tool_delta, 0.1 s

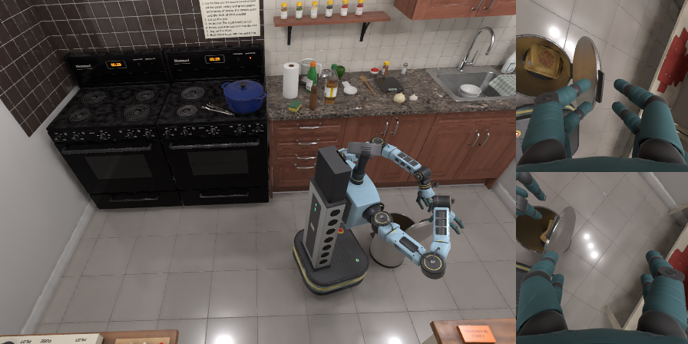R 912 1265 873, 47 88 8, 61 -26 -75, 112, tips 19 -66 131, 19 66 131, -19 66 131, -19 -66 131. L 930 1356 1050, 29 87 -40, 31 -48 -82, 30, tips 19 23 131, 19 -23 131, -19 -23 131, -19 23 131. Base. Camera 2035, -3 70 71, 100 4 0

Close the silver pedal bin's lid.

R492527488499500505500t500500500i500499500m500500500r500500499 L487511513500499501500t500500500i500500500m500500500r500500500
